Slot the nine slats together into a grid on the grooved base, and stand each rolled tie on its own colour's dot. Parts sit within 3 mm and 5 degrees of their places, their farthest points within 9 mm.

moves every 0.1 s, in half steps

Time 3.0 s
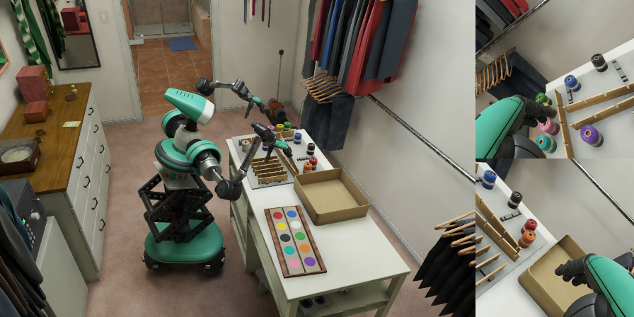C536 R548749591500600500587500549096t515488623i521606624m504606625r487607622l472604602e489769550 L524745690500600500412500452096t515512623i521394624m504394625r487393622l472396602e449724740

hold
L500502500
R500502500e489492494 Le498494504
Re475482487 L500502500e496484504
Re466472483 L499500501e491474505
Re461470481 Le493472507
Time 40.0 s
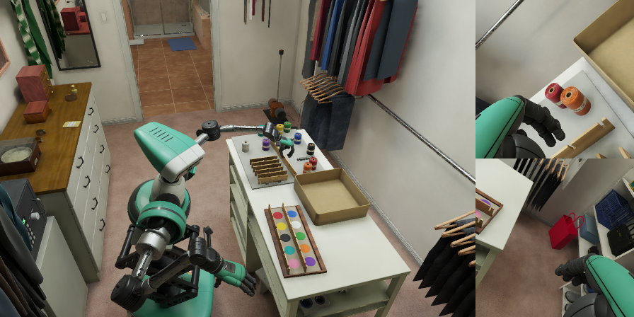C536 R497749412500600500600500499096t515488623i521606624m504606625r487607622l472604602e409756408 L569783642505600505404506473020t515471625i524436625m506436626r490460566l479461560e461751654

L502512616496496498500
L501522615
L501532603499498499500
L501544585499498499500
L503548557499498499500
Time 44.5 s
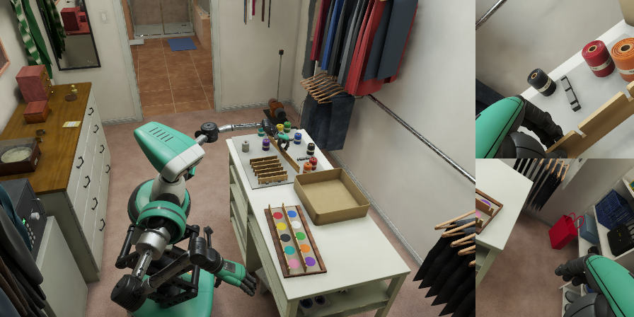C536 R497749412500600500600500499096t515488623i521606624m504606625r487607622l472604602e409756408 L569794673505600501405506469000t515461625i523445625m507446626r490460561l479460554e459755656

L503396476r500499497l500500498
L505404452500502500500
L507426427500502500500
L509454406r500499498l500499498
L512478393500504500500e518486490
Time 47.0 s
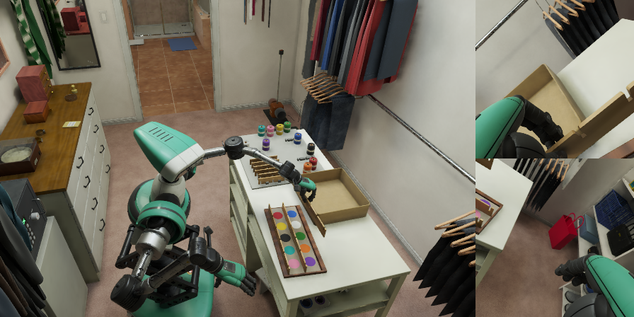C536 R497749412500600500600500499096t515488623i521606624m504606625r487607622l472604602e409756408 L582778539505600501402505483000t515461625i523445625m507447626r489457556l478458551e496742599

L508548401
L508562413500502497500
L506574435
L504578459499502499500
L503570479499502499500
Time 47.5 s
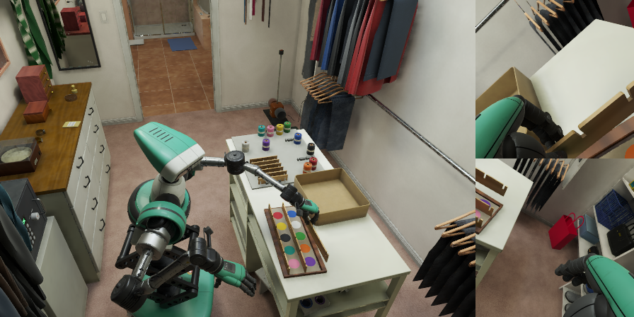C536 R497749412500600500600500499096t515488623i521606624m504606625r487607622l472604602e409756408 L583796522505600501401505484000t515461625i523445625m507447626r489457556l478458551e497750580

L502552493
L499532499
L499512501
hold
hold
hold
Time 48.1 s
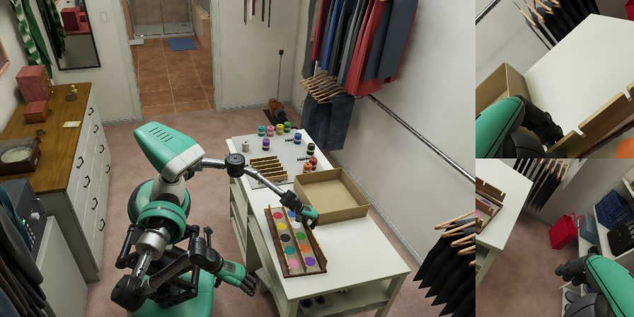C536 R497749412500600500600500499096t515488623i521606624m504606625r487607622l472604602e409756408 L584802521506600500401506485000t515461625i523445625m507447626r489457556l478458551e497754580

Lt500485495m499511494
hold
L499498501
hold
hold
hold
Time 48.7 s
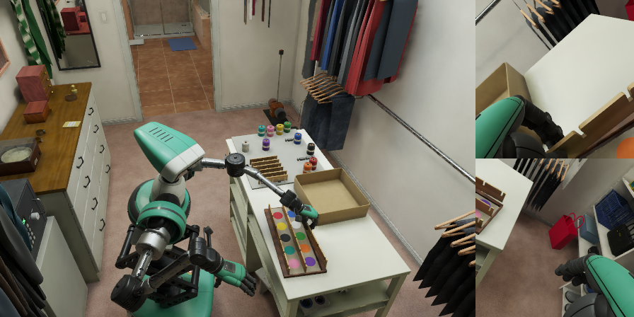C536 R497749412500600500600500499096t515488623i521606624m504606625r487607622l472604602e409756408 L583801521506600500401506485000t515462625i523445625m508447626r489457556l478458551e497754580

L501488501500506503500e500488500
L501480501500510503500i500505498
L501490501500512503500
L500510500500510503500
L501514501499506501500
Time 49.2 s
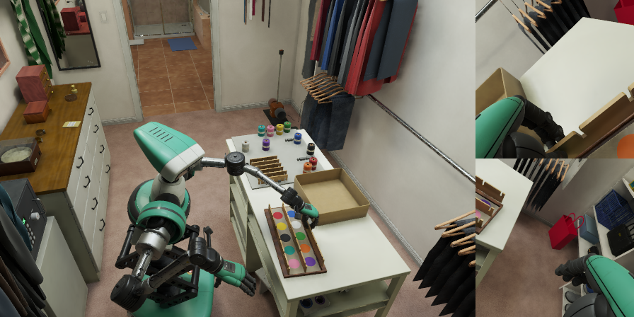C536 R497749412500600500600500499096t515488623i521606624m504606625r487607622l472604602e409756408 L584800521503600500400503492000t515462625i524446625m508447625r489457556l478458551e497753581

hold
hold
hold
L500510500501500501500
L501522501503498503500
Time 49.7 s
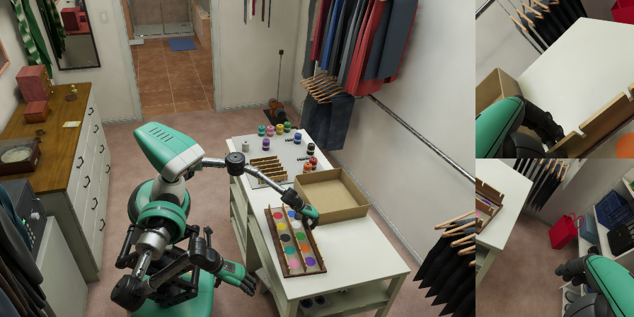C536 R497749412500600500600500499096t515488623i521606624m504606625r487607622l472604602e409756408 L584802521503600500400503493000t515462625i524446625m508447625r489457556l478458551e497754581

L500524500
L500514500
L499508499
L500508500
L500512500
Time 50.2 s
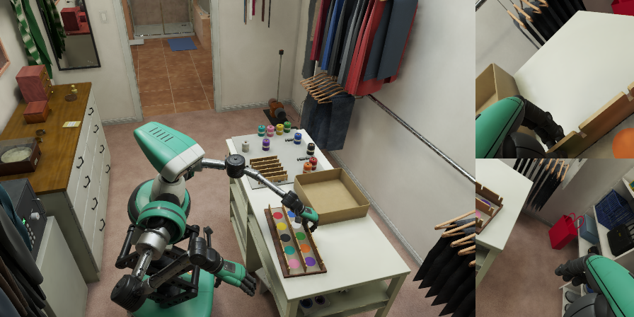C536 R497749412500600500600500499096t515488623i521606624m504606625r487607622l472604602e409756408 L584806521502600501400502492000t515462625i524446625m508447625r489457556l478458551e497756580

L500512500
hold
L499502501i499504499m497511494
hold
hold
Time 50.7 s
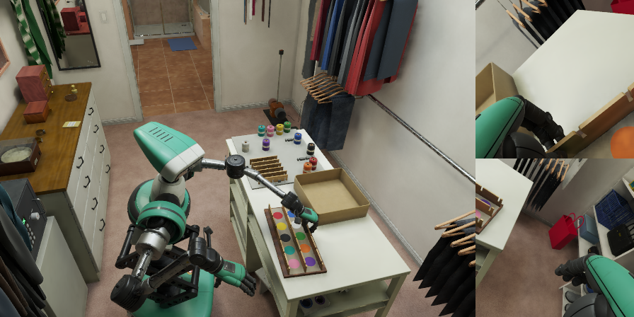C536 R497749412500600500600500499096t515488623i521606624m504606625r487607622l472604602e409756408 L584807521502600500400502493000t515462625i524445625m505447625r489457556l478458551e497757580

hold
Lm501510494
Lt501481493i498506498m500512494l501500501
Lt503470486i497512495m499517490
Lt504464481i496515493m498520487
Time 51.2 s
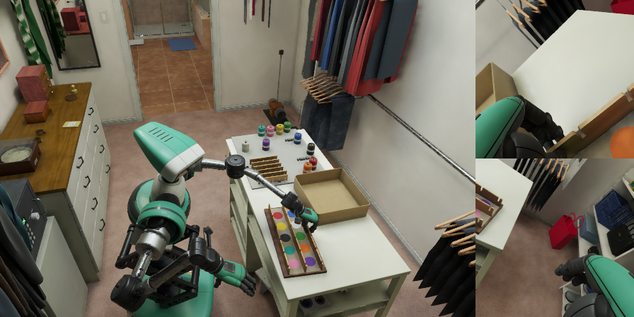C536 R497749412500600500600500499096t515488623i521606624m504606625r487607622l472604602e409756408 L584807521502600501400502492000t515461625i524446625m506447625r489457556l478458551e497757580

L500508503
L499516501
L497520503i498515493
L497522503
L499524501
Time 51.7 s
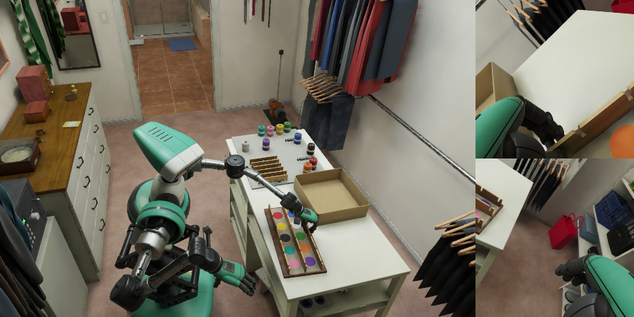C536 R496749412500600500600500499096t515488623i521606624m504606625r487607622l472604602e409756408 L584808521503600500400503492000t515460624i525446625m507447625r489457556l478458551e497757580

L500522500t505464480i495516492m498518490r500500499
L501510501501500504500
L501498501
L503496503
hold
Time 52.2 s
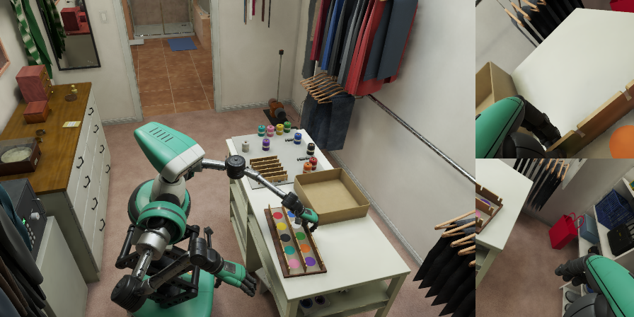C536 R497749412500600500600500499096t515488623i521606624m504606625r487607622l472604602e409756408 L584808521501600501400501493000t515460624i519445625m506447625r490457556l478458551e497757579

hold
L499498501
Lt503472487i501514494m499515492
Lt501490497i501505499m500505498
Lt500501500i499499500m499500500
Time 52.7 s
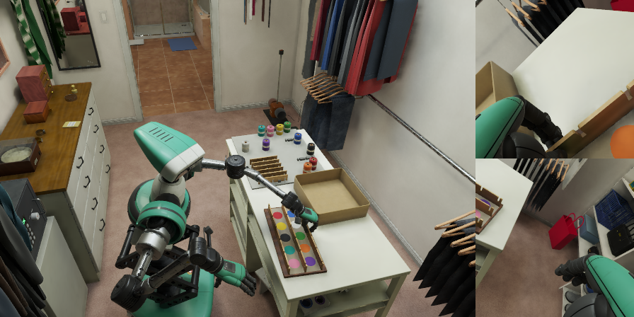C536 R497749412500600500600500499096t515488623i521606624m504606625r487607622l472604602e409756408 L584807522501600501400502492001t515461625i521445625m507446626r490457556l478458551e497757580

Li498499500m499499500
Lt500501499i499498499m499498499
Lt500501499i499498499m500498499
Lt500505500i499494500m500493500r500501501l500501501
Lt500507500i501493501m500493500r500500503l500500503
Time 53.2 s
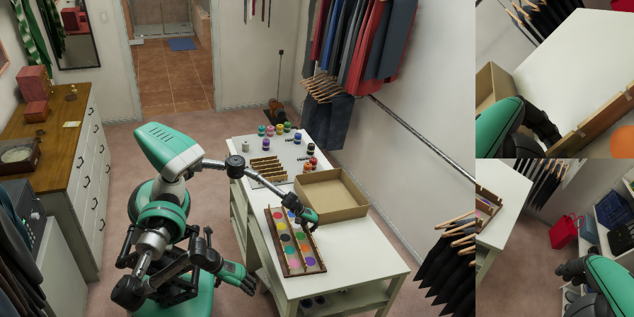C536 R497749412500600500600500499096t515488623i521606624m504606625r487607622l472604602e409756408 L584807522501600501400501492010t515466624i519440625m506441625r490457557l478459552e497757580

Lt500505500i502496501r500501504l500502505
Lt500502500i503500500l500501503
Li503501500r501503504l501502504
Lr500502504
L500496500l501501503
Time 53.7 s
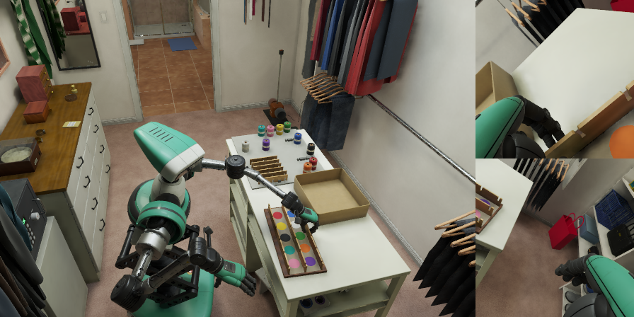C536 R497749412500600500600500499096t515488623i521606624m504606625r487607622l472604602e409756408 L584807522501600501400501492017t515469624i523438625m506437625r490460563l479461558e497757580

L500482500i501500500r500500502
L498464504500502500500r500500502l500500501
L490446522501510499500l500500501e506468543
L482438546503520500500
L475446576504528499500
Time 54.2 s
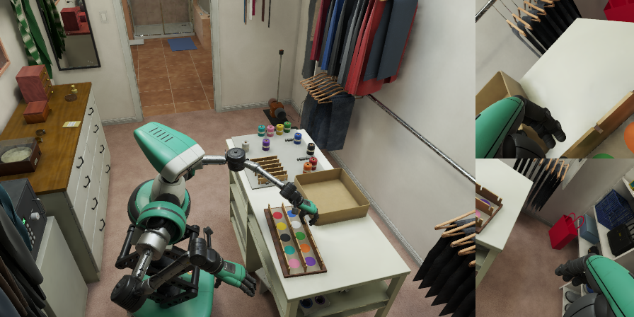C536 R497749412500600500600500499096t515488623i521606624m504606625r487607622l472604602e409756408 L581796527502600502400502502016t515469624i524438625m506437625r490460566l478461560e497752588

L468462593506534500500
L463478600506536500500
L464486594506538500500e471496617
L465494590506540497500e464498607
L467496589506540497500
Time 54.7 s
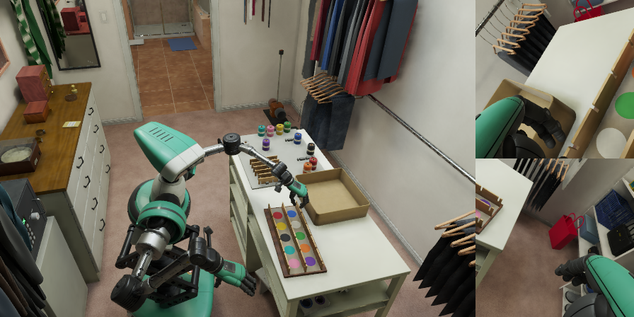C536 R497749412500600500600500499096t515488623i521606624m504606625r487607622l472604602e409756408 L573791552506600506406504535016t515469624i524438625m506437625r490460566l478461560e492750619

L467500586504538499500
L468500585504538499500
L470498583506538497500
L469500582504538496500
L469500582504538496500
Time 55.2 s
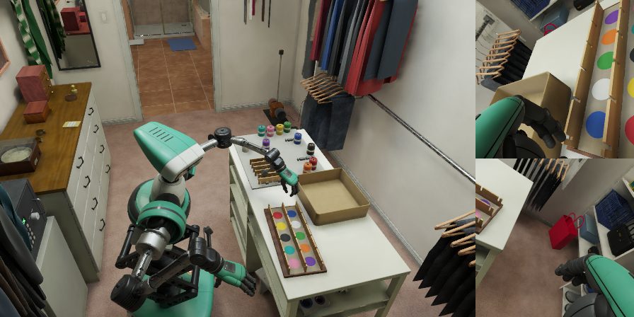C536 R497749412500600500600500499096t515488623i521606624m504606625r487607622l472604602e409756408 L565791573512599508423504564016t515469624i524438625m506437625r490460566l478461560e479753639

L470500583504538496500
L468500585504538496500e445506549
L468500585502538496500e444504545
L467502589502538496500
L465506593503538495500
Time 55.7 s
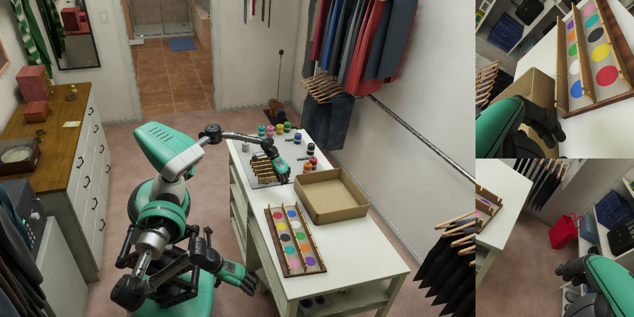C536 R497749412500600500600500499096t515488623i521606624m504606625r487607622l472604602e409756408 L557792595519598505449505586016t515469624i524438625m506437625r490460566l478461560e465756652

L465508599503538495500
L463510600503538495500
L467514592502532496500
L472520579500526497500
L482526551501518499500
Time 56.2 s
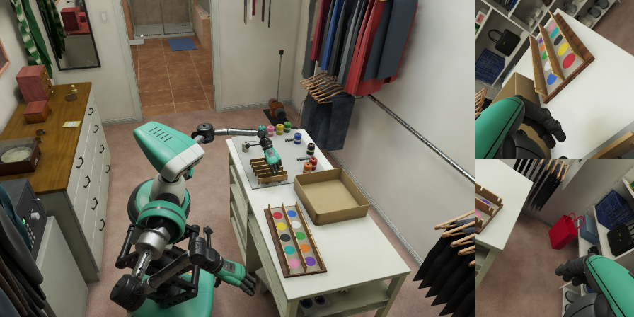C536 R497749412500600500600500499096t515488623i521606624m504606625r487607622l472604602e409756408 L549795618525597500475506597016t515469624i524438625m506437625r490460566l478461560e453758658

L490526528501510499500
L497518508
L500506503
hold
hold
L500506500
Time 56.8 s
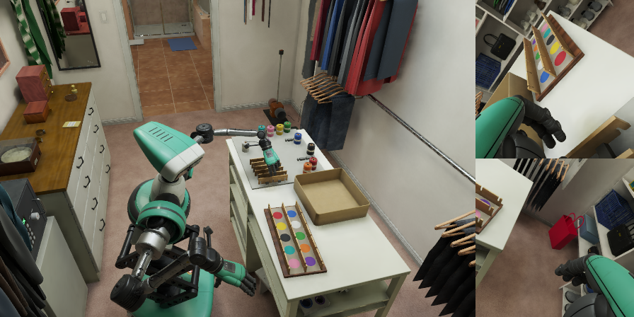C536 R497749412500600500600500499096t515488623i521606624m504606625r487607622l472604602e409756408 L548799620525597500478506597016t515469624i524438625m506437625r490460566l478461560e452759659

L499514499501502501500
L499522499
L499526499
L500528500
L500528500
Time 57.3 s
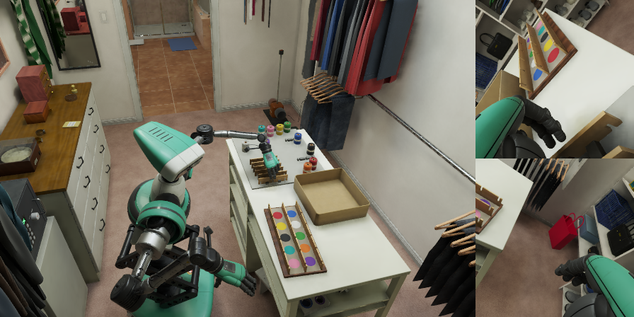C536 R497749412500600500600500499096t515488623i521606624m504606625r487607622l472604602e409756408 L548805620525597501479505598016t515469624i524438625m506437625r490460566l478461560e452760659

L500522500
L499514499
hold
hold
hold
Lt500495500i500505500m501505500
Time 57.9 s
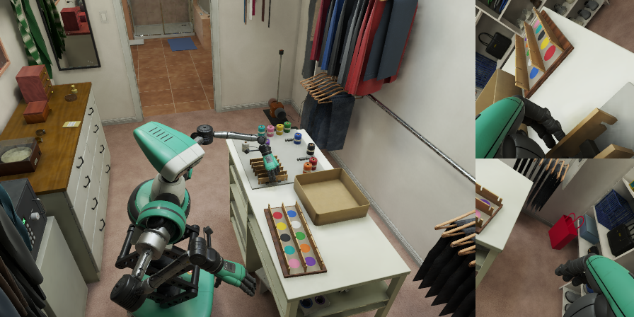C536 R497749412500600500600500499096t515488623i521606624m504606625r487607622l472604602e409756408 L548807620525597501479505598016t515469624i524438625m506437625r490460566l478461560e452761659

hold
Lt500495500i500505500m500505500
Lt500495500i500505500m500505500
Lt500496500i500505500m500505500
Lt500495500i500506500m500505500
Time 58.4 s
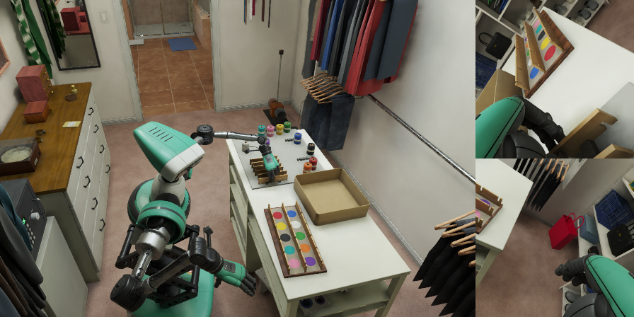C536 R497749412500600500600500499096t515488623i521606624m504606625r487607622l472604602e409756408 L548807620525597500479505598003t515463625i524445626m507445626r490460566l478461560e452761659

L500492500t500497499i499502499m500501499
L500478500t501491497i498504498m499503498r500500499l501499499
L500454500t501485494i498506496m499505496r500500497l501500497
L500428500t502485494i498507497m499506497l501500497e503480500
L500408500i498508497m500507497r500500497l501500497e507472499
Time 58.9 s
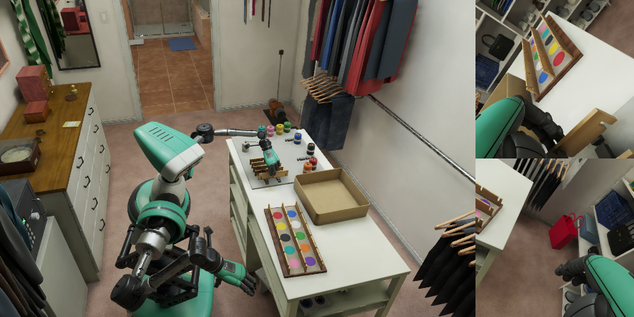C536 R497749412500600500600500499096t515488623i521606624m504606625r487607622l472604602e409756408 L548796620525597500479505598001t515461624i524445625m506445625r490460563l479461557e453759659

L500398500r500500497l501500497e510476496
L500402500
L500414500r500500497l500500498
L501432501
L501450499t501486495i499508497r500499497l500499498
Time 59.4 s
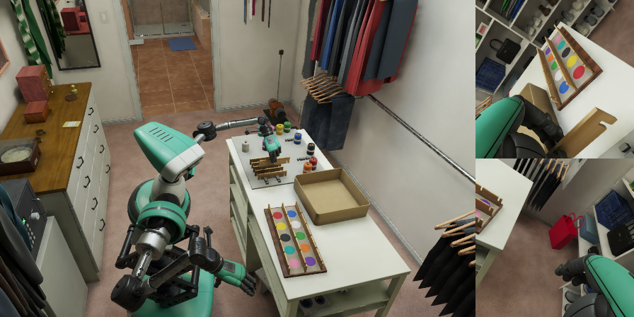C536 R497749412500600500600500499096t515488623i521606624m504606625r487607622l472604602e409756408 L548775620525597500479505598000t515461624i523446625m507446625r490460559l479461554e456754657

L500470500
hold
Lr499499499l500499499
hold
hold
Lr500498499l500499499
hold
L500500500
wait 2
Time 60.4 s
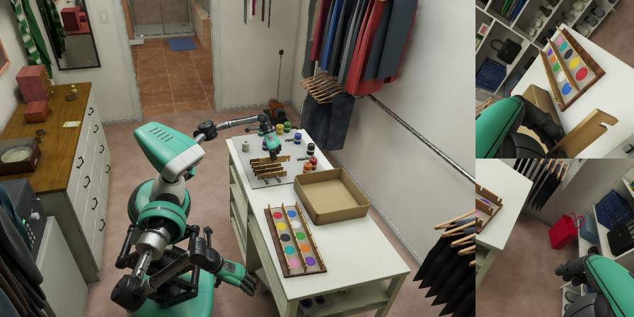C536 R497749412500600500600500499096t515488623i521606624m504606625r487607622l472604602e409756408 L548772620525597501479505598000t515461624i524446625m507445625r490457556l478458551e457753657

L500500500 B502498502
B508493509
B516486518
B525479527
B532473534
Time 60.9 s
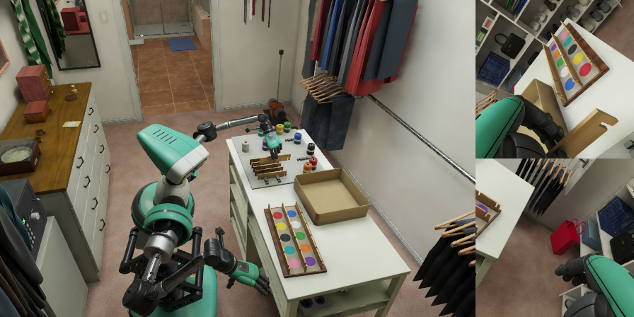C536 R511748412500600500600500504096t515488623i521606624m504606625r487607622l472604602e421756404 L550772622525597502473505596000t515461624i524446625m507445625r490457556l478458551e457753654

B538469540
B540467543
B540467544
B538469542
B534472537
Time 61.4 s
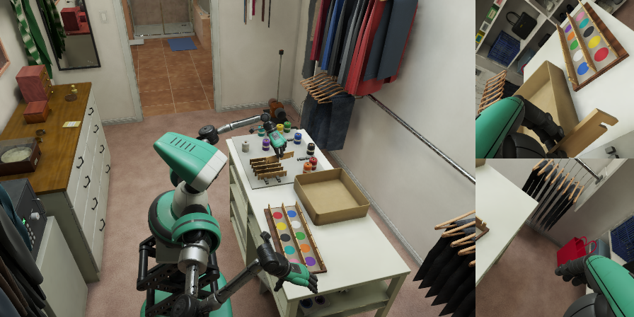C536 R550749412500600500598500519096t515488623i521606624m504606625r487607622l472604602e461756391 L556772626524597506459505591000t515461624i524446625m507445625r490457556l478458551e459753644

B528476531
B521482523
B512490513
hold
hold
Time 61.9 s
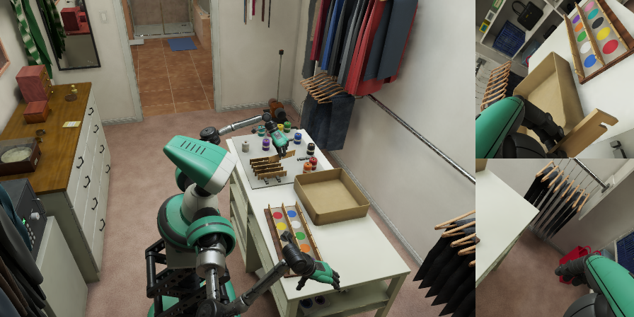C536 R564749414500600500597500525096t515488623i521606624m504606625r487607622l472604602e480756388 L559773628523597507454505589000t515461624i524446625m507445625r490457556l478458551e461753640

hold
hold
hold
Lt502486495m499508496
hold
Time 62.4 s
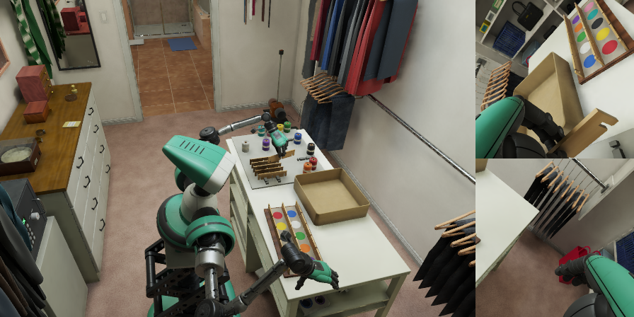C536 R563749414500600500597500525096t515488623i521606624m504606625r487607622l472604602e480756388 L558772628524597507454505589000t515461624i524446625m507446625r490457556l478458551e460753640

hold
L500500482
L504502459500502500500
L507504430
L506504408500504500500
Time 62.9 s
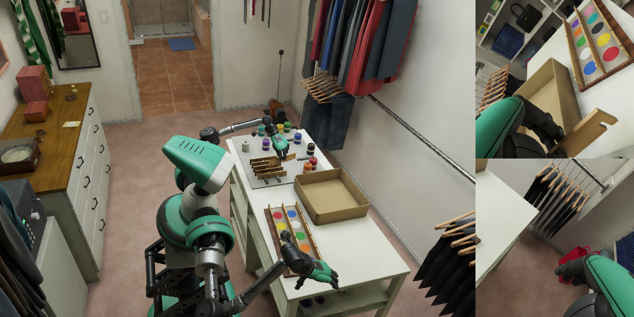C536 R563749414500600500597500525096t515488623i521606624m504606625r487607622l472604602e480756388 L559773618524597507455505589000t515461624i524446625m507446625r490457556l478458551e461753640

L507504391500506500500
L508504386500506500500
L508504383499506499500e530492492
L508506383499506499500
L508504383499508499500
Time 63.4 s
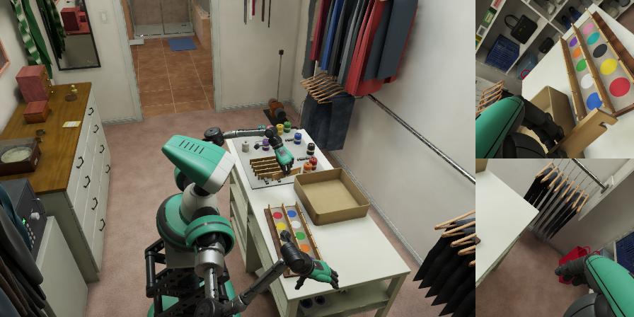C536 R563749414500600500597500525096t515488623i521606624m504606625r487607622l472604602e480756388 L561774588524597506460505591000t515461624i524446625m507446625r490457556l478458551e467753638

L506508384500508500500
L509506384500508500500e554494479
L509506384500508500500e560492474
L508504383499508499500e563492468
L506504384499508499500e561490464
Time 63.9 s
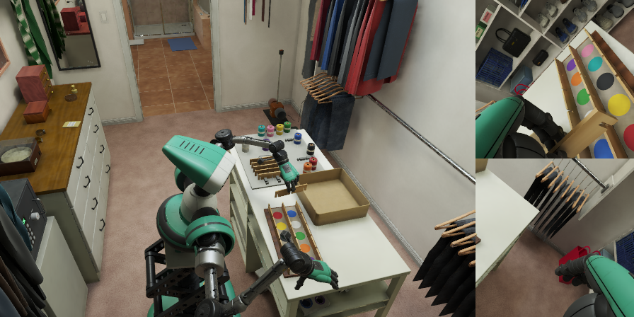C536 R563749414500600500597500525096t515488623i521606624m504606625r487607622l472604602e480756388 L563776558524597504467504594000t515461624i524446625m507446625r490457556l478458551e482751632

L508504386499508499500e563488457
L509504384499508499500e567488448
L508506383499508499500e567488443
L508504383499508499500
L508506386500508500500
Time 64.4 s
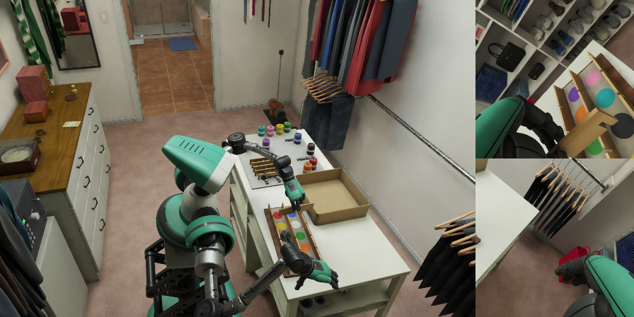C536 R563749414500600500597500525096t515488623i521606624m504606625r487607622l472604602e480756388 L566778528525597502474505596000t515461624i524446625m507446625r490457556l478458551e499748618

L508504386499508499500
L508504386499508499500e554486419
L509504384499508499500
L509504384499506499500
L509510384499506499500
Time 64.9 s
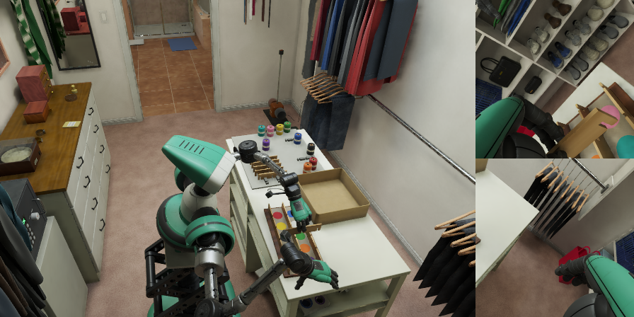C536 R563749414500600500597500525096t515488623i521606624m504606625r487607622l472604602e480756388 L568779497525597500480505598000t515461624i524446625m507446625r490457556l478458551e513746597

L508518386499506499500e532500404
L507528391500506500500e524504406
L506542411499504499500e519514419
L505554434499504499500e510524442
L505552466
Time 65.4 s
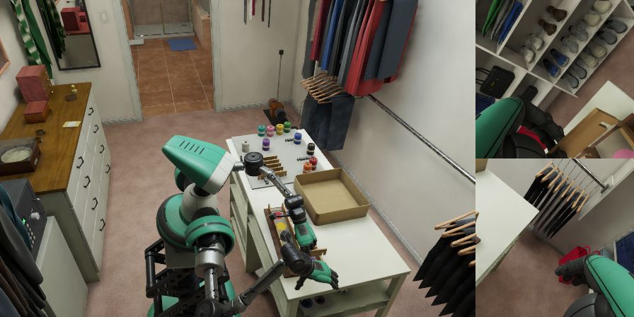C536 R563749414500600500597500525096t515488623i521606624m504606625r487607622l472604602e480756388 L570789474525597499484505599000t515461624i524446625m507446625r490457556l478458551e519749575

L503540489
L500522500
L499508501
hold
hold
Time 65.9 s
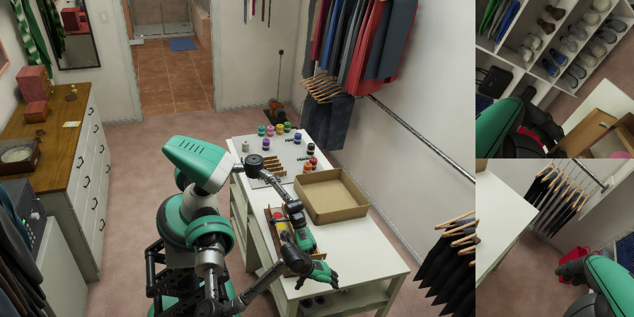C536 R563749414500600500597500525096t515488623i521606624m504606625r487607622l472604602e480756388 L570794473525597499484505599000t515461624i524446625m507446625r490457556l478458551e519751574

L498502504486500496500
L497506505475500493500
L497508508478500493500
L498506504489500497500
L499506501496500498500
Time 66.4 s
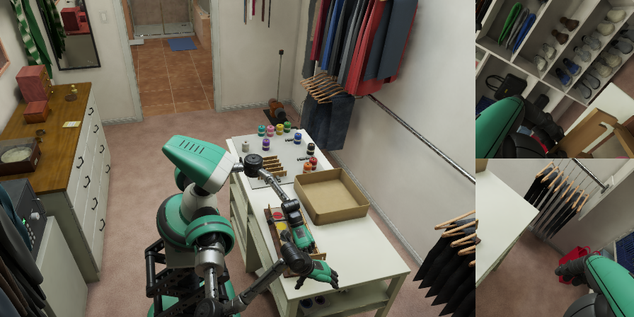C536 R563749415500600500597500525096t515488623i521606624m504606625r487607622l472604602e480756388 L570795474529595486485519597000t515461624i524446625m507446625r490457556l478458551e519756581

L499504499
hold
hold
hold
L500496497504500502500
L500494494511500503500
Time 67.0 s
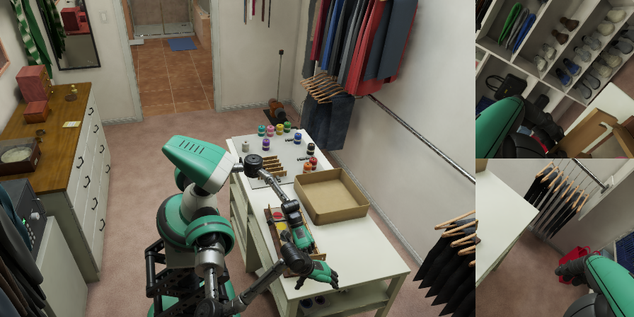C536 R563749414500600500597500525096t515488623i521606624m504606625r487607622l472604602e480756388 L570795474529595486485519597000t515461624i524446625m507446625r490457556l478458551e519756580

L500494494515500502500
L502498496515500502500
L500500497510500502500
L500500497507500502500
hold
